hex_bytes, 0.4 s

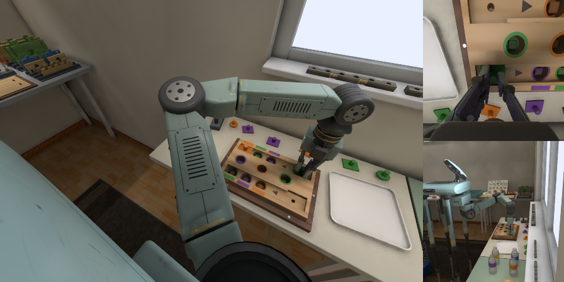R 299 459 311, -1 100 -1, -85 0 52, 14. Base. Camera 515, 0 73 68, 100 0 0

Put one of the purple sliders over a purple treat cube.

8088D3804800800800EF7800800800
